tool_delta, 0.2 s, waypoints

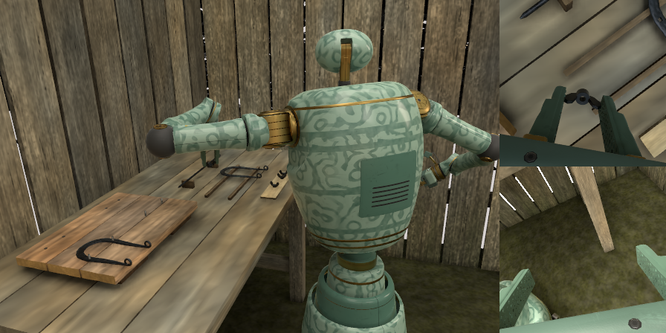R 637 721 1665, -78 54 31, 44 13 89, 110. L -167 500 1457, -7 96 29, 93 -4 37, 37. Base. Camera 1448, -2 34 94, 100 5 0

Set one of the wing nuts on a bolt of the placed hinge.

R500500500 L490443490505507474490 B500500500
